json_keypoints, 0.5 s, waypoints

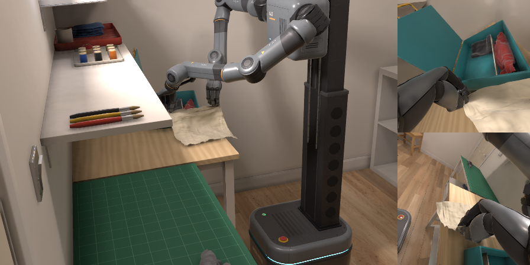R 365 -175 897, 1 1 -100, 49 87 2, 0, tips 15 47 121, 24 55 125, 6 54 123, -13 49 121. L 596 -173 895, -1 -1 -100, -38 93 0, 0, tips 16 -43 122, 24 -55 125, 6 -54 123, -13 -49 121. Base. Camera 957 1779 1581, -23 -90 -38, -96 27 -6
{"right": {"points": [363.2, -176.6, 1017.3, 360.1, -183.6, 897.2, 369.8, -166.2, 897.5], "thumb": [15.1, 47.4, 120.5], "index": [24.2, 54.6, 124.9], "middle": [5.6, 53.9, 123.4], "ring": [-12.7, 49.0, 120.9]}, "left": {"points": [596.4, -172.6, 1014.9, 591.8, -164.2, 894.8, 599.4, -182.7, 894.9], "thumb": [16.2, -42.9, 122.1], "index": [24.2, -54.6, 124.8], "middle": [5.6, -53.5, 123.5], "ring": [-12.7, -48.6, 121.3]}, "base": [0.0, 0.0, 0.000]}

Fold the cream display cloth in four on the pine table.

{"right": {"points": [362.2, -160.7, 1021.7, 357.2, -170.7, 901.8, 366.1, -152.7, 901.6], "thumb": [19.4, 63.3, 112.9], "index": [23.2, 40.3, 118.3], "middle": [5.6, 48.6, 120.9], "ring": [-12.9, 49.8, 121.0]}, "left": {"points": [590.3, -145.8, 1019.1, 588.5, -142.3, 898.7, 596.2, -160.7, 899.7], "thumb": [20.2, -63.3, 112.9], "index": [23.2, -38.6, 117.8], "middle": [5.6, -48.1, 120.9], "ring": [-12.8, -48.5, 121.3]}, "base": [0.1, 0.0, -0.001]}
